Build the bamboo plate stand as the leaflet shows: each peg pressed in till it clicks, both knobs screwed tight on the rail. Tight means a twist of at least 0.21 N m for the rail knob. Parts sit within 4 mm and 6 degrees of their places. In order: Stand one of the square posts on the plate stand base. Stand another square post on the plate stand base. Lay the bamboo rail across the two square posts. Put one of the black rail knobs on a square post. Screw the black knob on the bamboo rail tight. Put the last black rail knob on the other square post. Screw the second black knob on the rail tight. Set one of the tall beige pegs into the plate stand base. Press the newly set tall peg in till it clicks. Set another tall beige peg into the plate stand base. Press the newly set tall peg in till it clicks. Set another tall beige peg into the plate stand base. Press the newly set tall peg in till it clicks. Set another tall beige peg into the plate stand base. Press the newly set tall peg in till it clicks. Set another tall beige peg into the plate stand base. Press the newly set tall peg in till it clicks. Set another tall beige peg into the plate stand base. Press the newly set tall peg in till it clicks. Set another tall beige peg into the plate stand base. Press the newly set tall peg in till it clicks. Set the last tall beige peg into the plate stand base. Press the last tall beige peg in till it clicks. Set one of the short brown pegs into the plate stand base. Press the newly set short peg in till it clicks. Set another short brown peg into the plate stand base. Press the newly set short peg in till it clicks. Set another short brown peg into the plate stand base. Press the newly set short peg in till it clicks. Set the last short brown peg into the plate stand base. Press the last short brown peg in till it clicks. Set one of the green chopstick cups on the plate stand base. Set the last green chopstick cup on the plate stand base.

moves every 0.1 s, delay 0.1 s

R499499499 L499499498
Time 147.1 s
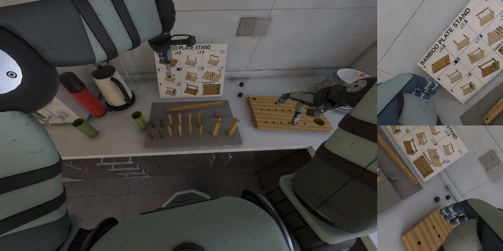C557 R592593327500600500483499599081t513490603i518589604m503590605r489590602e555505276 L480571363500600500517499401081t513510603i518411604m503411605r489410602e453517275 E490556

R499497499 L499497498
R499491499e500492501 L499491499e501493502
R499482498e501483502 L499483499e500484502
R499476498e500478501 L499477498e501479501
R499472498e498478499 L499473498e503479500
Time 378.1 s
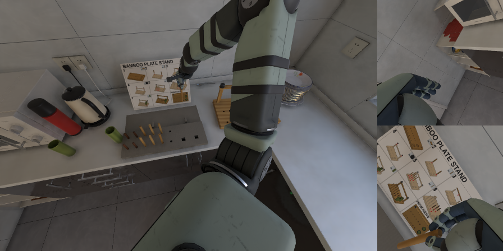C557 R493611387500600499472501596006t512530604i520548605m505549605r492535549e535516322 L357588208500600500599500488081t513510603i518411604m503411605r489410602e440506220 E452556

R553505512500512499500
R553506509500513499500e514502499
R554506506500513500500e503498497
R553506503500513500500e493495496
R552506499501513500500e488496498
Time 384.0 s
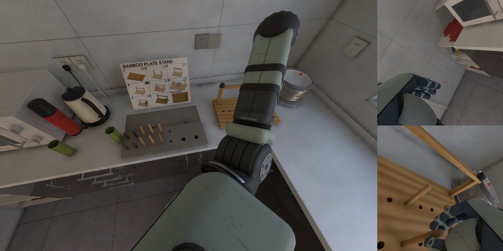C557 R594643370500600500557501582012t513527604i520551605m505552605r492535549e551533334 L357587208500600500599500488081t513510603i518411604m503411605r489410602e439506220 E452556

Ri500509500r500499504
Rr500499503
Rr500500502
Rm500501501
R500498498r500500501
R500497498
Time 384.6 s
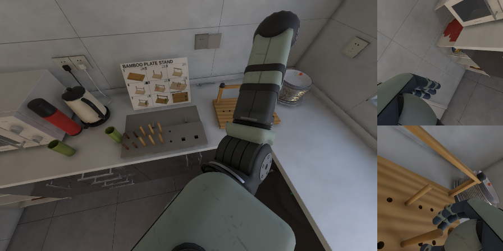C557 R594642370500600500557500582032t513517604i520562605m505562605r492534555e551533334 L357588208500600500599500488081t513510603i518411604m503411605r489410602e439506220 E452556

R500493499
R500488499
R503483502
R507480507
R509485510
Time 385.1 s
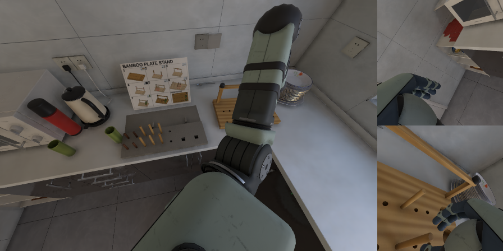C557 R594637371500600500557500582032t513517604i520562605m505562606r492534555e549530333 L357588208500600500599500488081t513510603i518411604m503411605r489410602e439506220 E452556

R510493510
R507498506
hold
R500499499
hold
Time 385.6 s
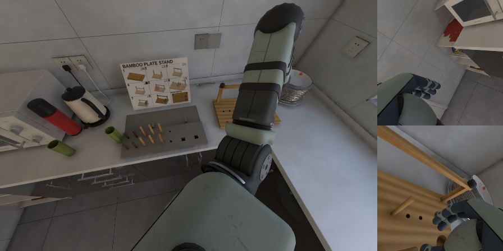C557 R598634374500600500557501582032t513517604i520562605m505562606r492534555e549530332 L357587208500600500599500488081t513510603i518411604m503411605r489410602e439506220 E452556

hold
hold
R500505499
R500511499
R500512499
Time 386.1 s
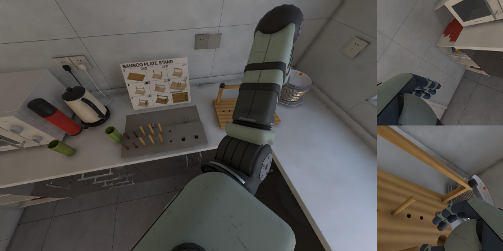C557 R598636375500600500557501582032t513517604i520562605m505562606r492534555e550531333 L357588208500600500599500488081t513510603i518411604m503411605r489410602e439506220 E452556

R500510499
R499511498
R499511498t499499501
R500513498
R501513499t499498501
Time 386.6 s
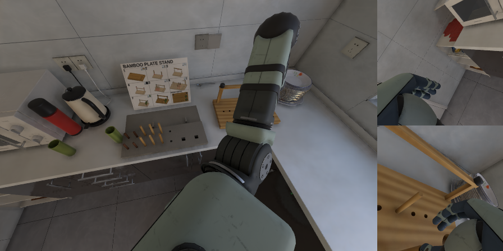C557 R597640375500600500557500582032t513517604i520562605m505562606r492534555e552534335 L357588208500600500599500488081t513510603i518411604m503411605r489410602e440506221 E452556

R501511498
hold
R501511498
hold
R501509498t499498501
R501502498
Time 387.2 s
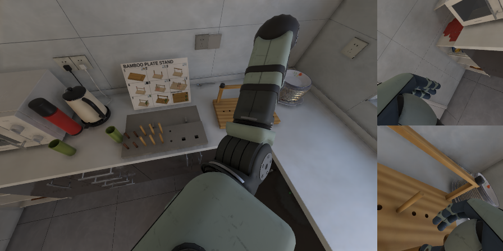C556 R598641376499600500556501583032t513517604i520562605m505562606r492534555e553535336 L357588209500600500599500488081t513510603i518411604m503411605r489410602e440506222 E452556

R499493499501500499500t500500501m500499500
R491486502501497499500t500503499m500497499
R481481504501494499500t500502500i500499501m500499500
R467483505501491499500t500501500
R455487508500488500500i500499500
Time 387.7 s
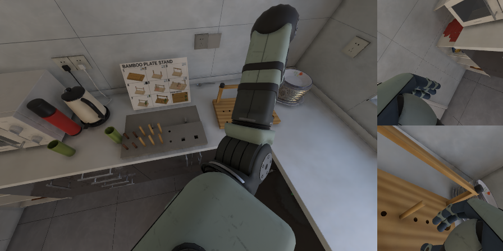C557 R591635376500600500551500586030t512518605i520561605m505560605r492534555e547531333 L356587208500600500599500488081t513510603i518411604m503411605r489410602e439506220 E452556

R450491509500486500500
R447493509500485500500e479488494
R447494506500485500500e479490494
R446495503500485500500
R445496501500485500500
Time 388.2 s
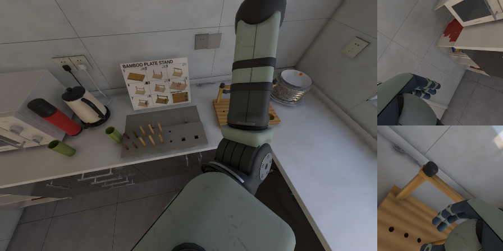C557 R563631381501600500527500596030t512518605i520560605m505561606r492534555e536524330 L357588208500600500599500488081t513510603i518411604m503411605r489410602e439506220 E452556

R446497499500485501500
R445498497500485501500
R446499495500485500500
R447499493500485500500
R447499490500485500500
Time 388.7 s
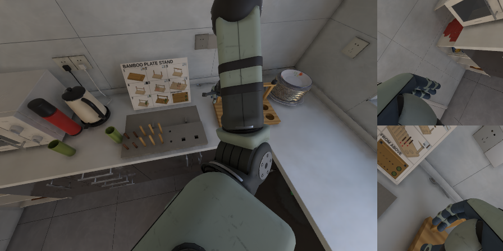C557 R533630381501600500498500600030t512518605i520561605m505561606r492534555e522521327 L357588208500600500599500488081t513510603i518411604m503411605r489410602e440506220 E452556

R446499488500485500500
R447500487500485500500
R448501484499484501500
R449502482499484501500
R449502481500485500500
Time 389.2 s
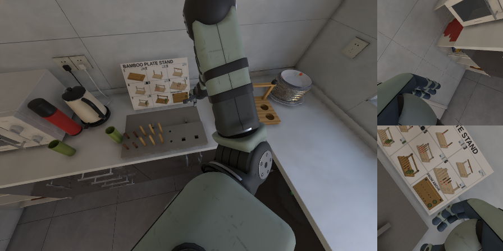C557 R504631374500600500469500595030t512518605i520561605m505561606r492534555e509520322 L357588208500600500599500488081t513510603i518411604m503411605r489410602e440506220 E452556

R450503479500485500500
R451504477500484500500
R452505475500484501500
R453506473500484501500
R456507472500485500500
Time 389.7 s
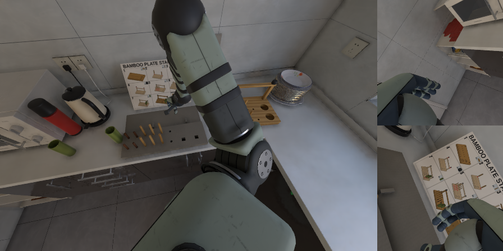C557 R476633362500600500443500582030t512518605i520561605m505561606r492534555e497522315 L357588208500600500599500488081t513510603i518411604m503411605r489410602e440506220 E452556

R460509472500486500500
R467511475500488501500
R477513482500491501500
R488512490500495500500
R496507495
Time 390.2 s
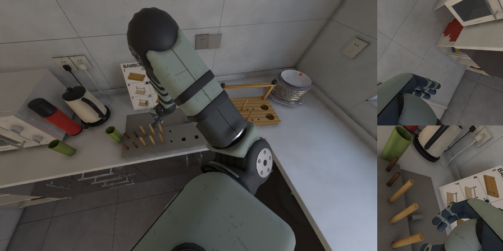C557 R459639350501600501427500568030t512518605i520561605m505561606r492534555e487526310 L357588208500600500599500488081t513510603i518411604m503411605r489410602e440506221 E452556

R500502498500499500500
hold
hold
hold
hold
R501499501
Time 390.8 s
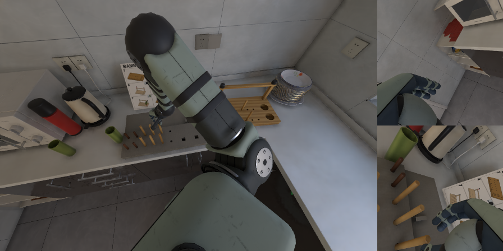C557 R458640350501600501426500567030t512518605i520561605m505561606r492534555e485528310 L357588208500600500599500488081t513510603i518411604m503411605r489410602e440506220 E452556

hold
R502500500
hold
hold
hold
R502506499499500501500t500505500i500497501m500496500
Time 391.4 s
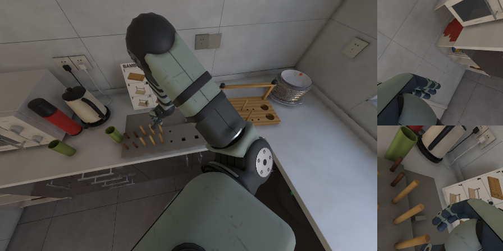C557 R458640350501600501426500567030t512518605i520561605m505561606r492534555e485528310 L357588208500600500599500488081t513510603i518411604m503411605r489410602e440506220 E452556

R503512498t500508500i500494501m500492500
R503513499t500511500i500491500m500490500
R502511499t500505499m500494499
R501506499t500505499i500493499m500494499
Ri500497499m500498499
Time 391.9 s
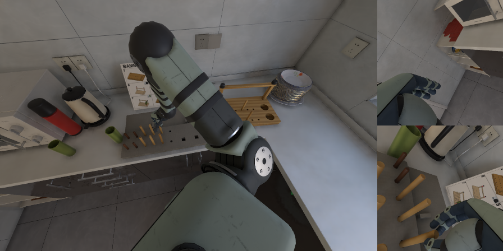C557 R459646349500600500426500567012t512527605i520552606m505551606r492534555e484532313 L357588208500600500599500488081t513510603i518411604m503411605r489410602e440506220 E452556

Rt501507498i499497499m500497499r500500499
Rt500498500i500498500m500499500r500500501
Rt500502499m500498499r499500500
R501498500t501507498i499495499m500496499r500501498
R501494500t501513496i499494498m500495498r500500497
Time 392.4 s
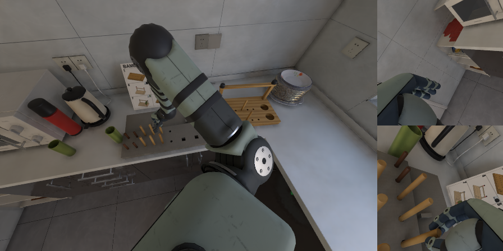C557 R458646349500600500426500567008t512529604i520549605m505549605r492533555e484532313 L357588208500600500599500488081t513510603i518411604m503411605r489410602e440506220 E452556

R501489499
R501484499t501512496i499494497m499495497r500500498
R501483500i499493497r500500498e504489491
R501485500m499494498r500500498e503491492
R501488500m500495499r500500498e503493495
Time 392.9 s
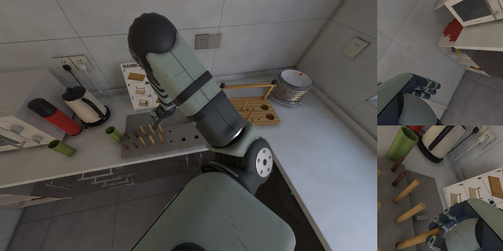C557 R458640349500600500426500567004t512531603i520548605m505547604r492534551e486528310 L357588208500600500599500488081t513510603i518411604m503411605r489410602e440506220 E452556

Re502497498
R501498499i498493498r500500498
hold
Rt501509497m500497498r500501498
R502498500t501505499i498496499m500499499
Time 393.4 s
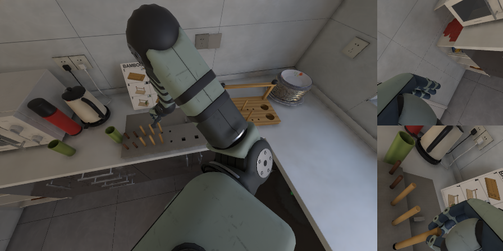C557 R458637349500600500426500567003t512532603i521548605m505546605r492534549e487525308 L357588208500600500599500488081t513510603i518411604m503411605r489410602e440506220 E452556

R504492502500501500500t501504499
R509486505500503501500t501503499m500499500r500501500
R521483512500507501500i499496498m500499500
R533484518500510500500r500500501
R542487522500513500500t500504499m501500500
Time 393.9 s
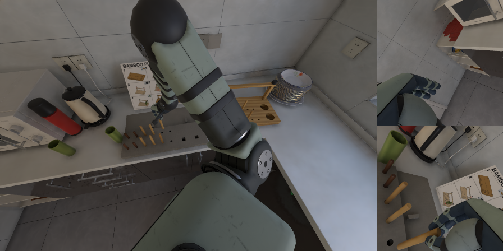C557 R463632352499600500429500571005t513530604i520548605m505546605r492535548e491521308 L357588208500600500599500488081t513510603i518411604m503411605r489410602e440506221 E452556

R548489525500515500500r500500501
R549491525500515500500
R550493524500516499500
R551494522500516499500
R551494521500515500500
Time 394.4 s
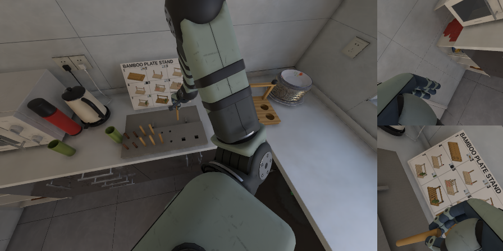C557 R488627365500600500451500587005t512530604i520548605m506547605r492535549e504517313 L357587208500600500599500488081t513510603i518411604m503411605r489410602e440506220 E452556

R551495521500515500500e520500512
R552496520500515500500
R552497519501515500500
R552498518501515499500
R553499517500515499500
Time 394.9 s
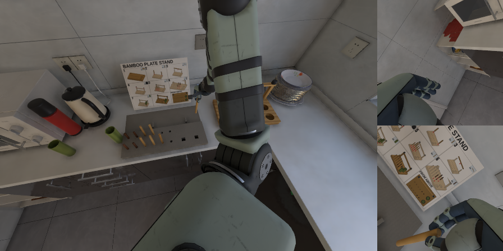C557 R515625376499600500478500597005t512530604i520548605m506547605r492535549e517516320 L357588208500600500599500488081t513510603i518411604m503411605r489410602e440506220 E452556

R553499516500515500500
R553499514500515500500t500505498m499499499
R553500513500515500500
R553501511501515500500r500500499
R554502511501515499500t501505499
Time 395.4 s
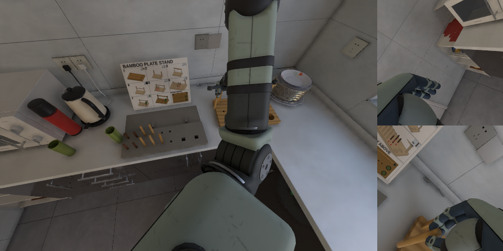C557 R544625385499600499506501600005t512530604i520548605m505547604r492535549e529519325 L357588208500600500599500488081t513510603i518411604m503411605r489410602e439506220 E452556

R553503509500515499500
R554505508500515500500
R549507507500513500500
R542509505500511500500
R529511502501508499500
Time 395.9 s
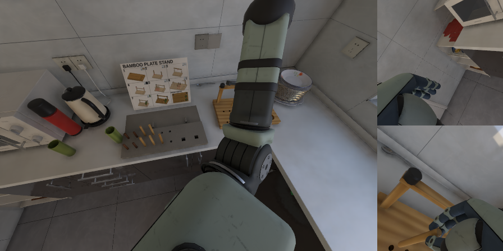C557 R573628390499600499533501594005t512530604i520549605m505547604r492535548e541526331 L357588208500600500599500488081t513510603i518411604m503411605r489410602e439506220 E452556

R517511500501505499500
R507506499
hold
hold
hold
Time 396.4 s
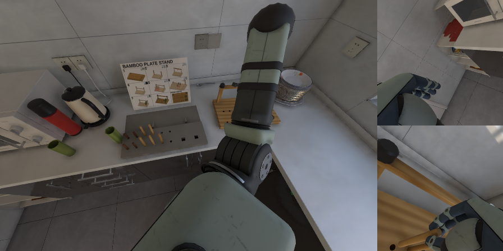C557 R582633391500600500541500591005t512530604i520549605m505547604r492535548e545530333 L357588208500600500599500488081t513510603i518411604m503411605r489410602e439506220 E452556

R500499499
hold
hold
R499499498
hold
hold
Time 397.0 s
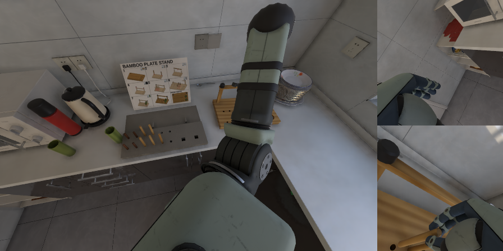C557 R582633391500600500541500591005t512530604i520549605m505547604r492535548e545530333 L357588208500600500599500488081t513510603i518411604m503411605r489410602e439506220 E452556

hold
R499505497
R498511496
R499512497500501500500
R500509498
R500505498
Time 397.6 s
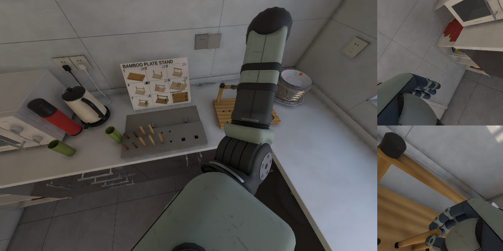C557 R581637391500600500541500591005t512530604i520549605m505547604r492535548e546532335 L357588208500600500599500488081t513510603i518411604m503411605r489410602e439506220 E452556

hold
hold
hold
Rt500505499
R500499499
R500500499
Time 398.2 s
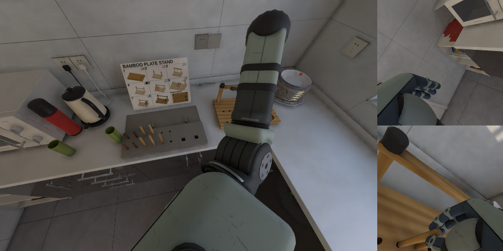C557 R581638390500600500541500591005t512530604i520549605m505547604r492535548e546533335 L357588208500600500599500488081t513510603i518411604m503411605r489410602e439506220 E452556

R500502499
R501502499
R501502499
R500503499
R499503498
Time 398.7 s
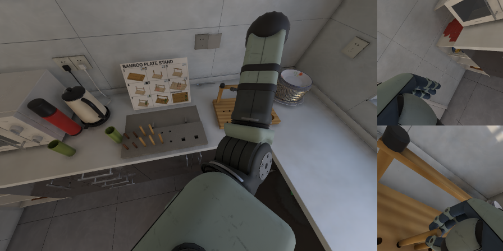C557 R581639391500600500541500591005t512531604i520549605m505547604r492535548e547534336 L357588208500600500599500488081t513510603i518411604m503411605r489410602e439506220 E452556

R500504498
R500506499t500505498m501500501
hold
hold
hold
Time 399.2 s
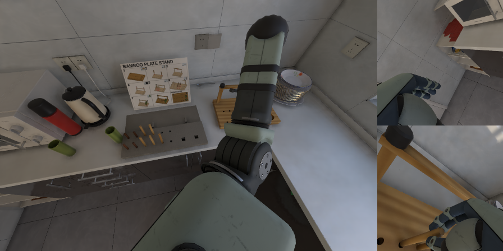C557 R581641391500600500541500591005t511531604i520548605m505548605r492535548e547536337 L357588208500600500599500488081t513510603i518411604m503411605r489410602e439506221 E452556

Rt502505499m500498499 L500500498
R500499498
R500494498
R500488498
R500485498
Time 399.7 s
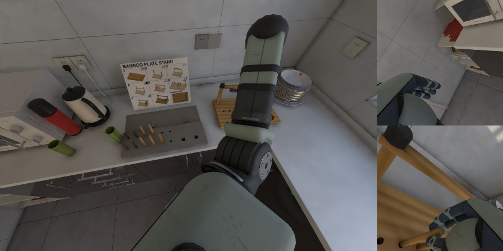C557 R581641391500600500541500591005t511530604i520548605m506548605r492535548e547535336 L357588208500600500599500488081t513510603i518411604m503411605r489410602e439506220 E452556

R500486498
R501491499
R500496499
hold
hold
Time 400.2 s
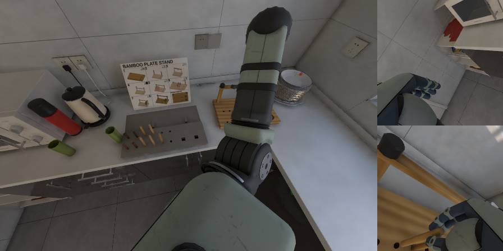C557 R581635391500600500541500591005t511530604i520548605m506548605r492535548e545532335 L357588208500600500599500488081t513510603i518411604m503411605r489410602e439506220 E452556

R499504498
R498508498
R499509498
R500508498t503505498
hold
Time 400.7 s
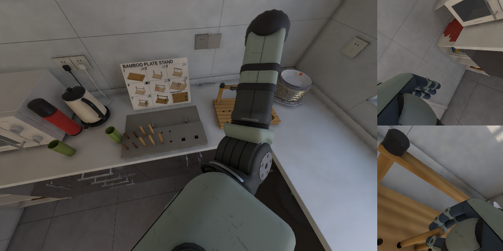C557 R581639391500600500541500591005t511530604i520548605m506548605r492535548e546534336 L357588208500600500599500488081t513510603i518411604m503411605r489410602e439506220 E452556

R500500499
hold
hold
hold
hold
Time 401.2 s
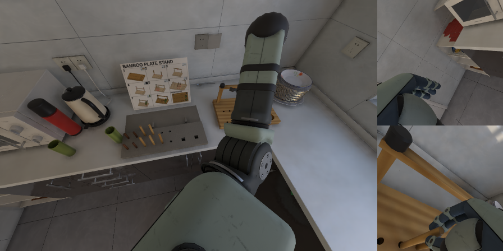C557 R581640391500600500541500591005t513530604i520548605m506547605r492535548e546534336 L357588208500600500599500488081t513510603i518411604m503411605r489410602e439506220 E452556

R500499500
R499500501
hold
R500499499
hold
Rt501505499m499498499
hold
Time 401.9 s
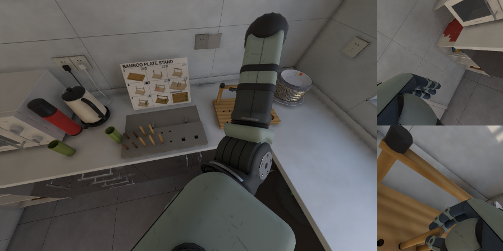C557 R581640391500600500541500591005t513530604i520548605m506547605r492535548e546535336 L357588208500600500599500488081t513510603i518411604m503411605r489410602e439506220 E452556

hold
R500500499
R501502499
R501503499
R500503499
